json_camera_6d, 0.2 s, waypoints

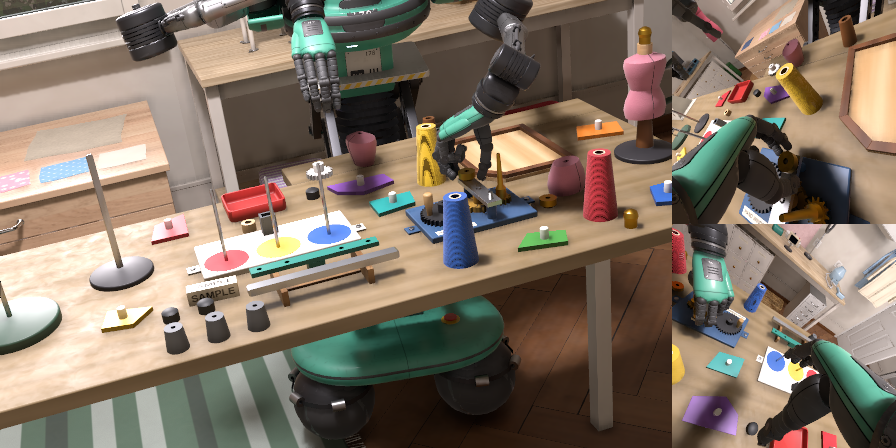R -11 -231 1604, 14 90 41, 10 40 -91, 96, tips 15 -12 123, 21 106 124, 4 106 125, -13 107 122, -28 104 102. L 229 -92 1563, 14 90 42, 83 12 -54, 35, tips 15 -21 125, 24 -72 126, 6 -72 126, -10 -41 66, -21 -39 60. Camera 671, -14 -90 -42
{"right": {"position": [-0.011, -0.231, 1.604], "rotation": [0.985, -0.168, 0.038, 0.103, 0.398, -0.912], "gripper": 0.096, "thumb": [0.015, -0.012, 0.123], "index": [0.021, 0.106, 0.124], "middle": [0.004, 0.106, 0.125], "ring": [-0.013, 0.107, 0.122], "little": [-0.028, 0.104, 0.102]}, "left": {"position": [0.229, -0.092, 1.563], "rotation": [0.538, -0.420, 0.731, 0.832, 0.124, -0.541], "gripper": 0.035, "thumb": [0.015, -0.021, 0.125], "index": [0.024, -0.072, 0.126], "middle": [0.006, -0.072, 0.126], "ring": [-0.010, -0.041, 0.066], "little": [-0.021, -0.039, 0.060]}}

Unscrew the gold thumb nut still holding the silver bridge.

{"right": {"position": [-0.010, -0.231, 1.604], "rotation": [0.985, -0.168, 0.037, 0.103, 0.398, -0.912], "gripper": 0.096, "thumb": [0.015, -0.012, 0.123], "index": [0.021, 0.106, 0.124], "middle": [0.004, 0.106, 0.125], "ring": [-0.013, 0.107, 0.122], "little": [-0.028, 0.104, 0.102]}, "left": {"position": [0.229, -0.092, 1.563], "rotation": [0.531, -0.420, 0.736, 0.836, 0.118, -0.536], "gripper": 0.025, "thumb": [0.015, -0.027, 0.125], "index": [0.024, -0.066, 0.126], "middle": [0.006, -0.066, 0.126], "ring": [-0.010, -0.041, 0.065], "little": [-0.021, -0.039, 0.060]}}
